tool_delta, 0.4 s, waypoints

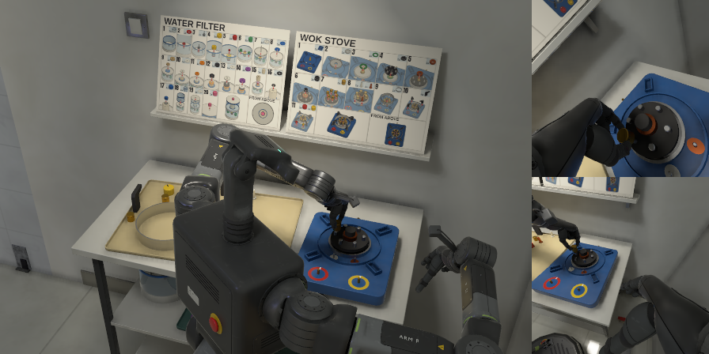R 411 1109 1199, -49 86 9, 36 11 92, 96, tips 15 -12 123, 21 106 124, 4 106 125, -13 107 122, -28 104 102. L 223 1180 1513, 0 100 3, -55 2 -84, 11, tips 15 -29 124, 16 -65 125, 7 -45 62, -10 -43 56, -22 -42 51. Base. Camera 1309, 0 56 83, 100 0 0

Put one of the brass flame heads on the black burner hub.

L500501511499500500489t501487496i502513496m500500500r500500500l501501501 B500500500
